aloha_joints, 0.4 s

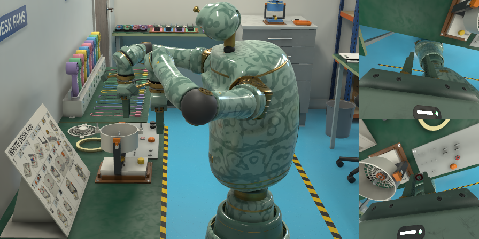R joints 102 43 -81 118 136 -121 -48, 443 -169 174, 0 -1 -100, -26 -96 1, 21. L joints 117 50 -82 131 152 -121 114, 367 184 242, -1 0 -100, -18 -98 1, 26. Torso joints 246. Base. Camera 577 1683 807, -17 -93 -33, -98 17 1
[2.038, 0.877, -1.427, 2.289, 2.661, -2.117, 1.997, 0.24, 1.779, 0.758, -1.422, 2.061, 2.367, -2.114, -0.843, 0.19, 0.246, 0.000, 0.000, 0.000]

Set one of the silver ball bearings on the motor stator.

[2.038, 0.878, -1.426, 2.290, 2.660, -2.117, 1.996, 0.24, 1.866, 0.458, -1.439, 1.828, 2.416, -2.120, -0.821, 0.00, 0.246, 0.000, 0.000, 0.000]
